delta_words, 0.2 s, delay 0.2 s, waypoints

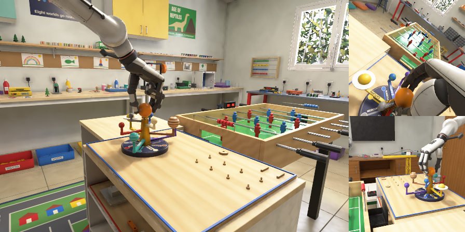R -111 145 810, -1 100 1, 75 0 66, 47, tips 22 31 176, 34 99 178, 9 100 178, -14 61 79, -31 60 72. Base. Camera 1101, 1 21 98, 100 -2 0

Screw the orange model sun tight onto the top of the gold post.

R down 2 cw 24 close 14t502519496i498491498m499491497r500500500l501499501 B500501500
